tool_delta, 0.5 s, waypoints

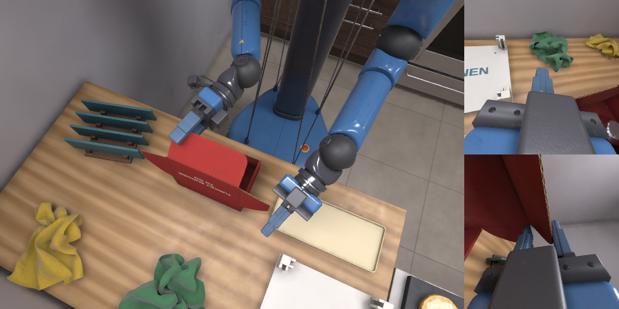R -125 568 263, -66 10 -74, -5 -99 -10, 37. L 69 638 78, -64 38 -67, -72 0 70, 0. Base. Camera 1675, -1 93 37, 100 1 0

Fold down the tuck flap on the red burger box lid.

R496444487494501501499 L504502514500500500500 B500501500
